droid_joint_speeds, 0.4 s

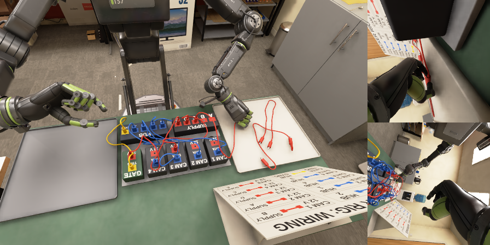R joints 60 33 -44 60 136 -87 -149, 566 -113 284, 44 84 -31, -83 51 22, 13, tips 15 27 124, 15 67 125, 6 43 74, -10 41 66, -22 39 59. L joints 39 53 -78 96 -6 -83 49, 468 421 7, -1 79 -61, -100 -1 0, 8, tips 17 -30 106, 18 -63 108, 7 -44 73, -10 -40 64, -22 -40 57. Torso joints 429. Base. Camera 848 23 625, -54 16 -82, 21 98 5

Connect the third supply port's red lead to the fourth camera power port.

[0.00, 0.00, 0.00, 0.00, 0.00, 0.00, 0.00, 0.86, 0.000, 0.000, 0.000, 0.000, 0.000, 0.000, 0.000, 0.000, 0.000, 0.000, 0.000, 0.000, 0.000, 0.000, 0.000, 0.00, 0.00, 0.00, 0.00, 0.00, 0.00, 0.00, 0.99, 0.003, -0.013, 0.000, 0.002, 0.012, 0.000, 0.000, 0.000, 0.000, 0.000, 0.000, 0.004, 0.002, 0.003, 0.005, 0.000, 0.000, 0.000, 0.000]
